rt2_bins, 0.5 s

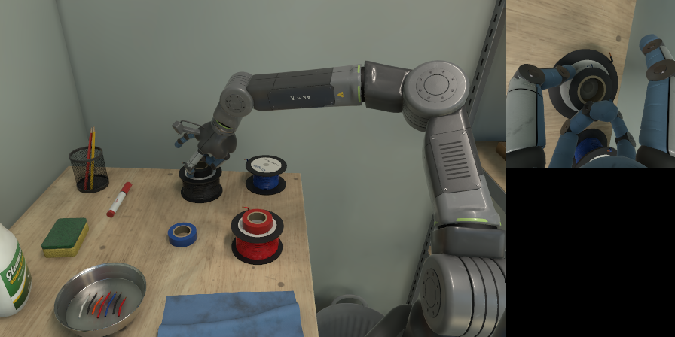R 655 38 76, 49 11 -86, 22 -98 1, 58, tips 0 -38 146, 86 0 147, -1 36 147, 21 0 95. Camera -56 508 561, 64 -58 -50, -67 -74 1

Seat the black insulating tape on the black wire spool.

0 128 128 128 128 128 128 106 128 132 128 128 128 128 128 131 128 128 128 128
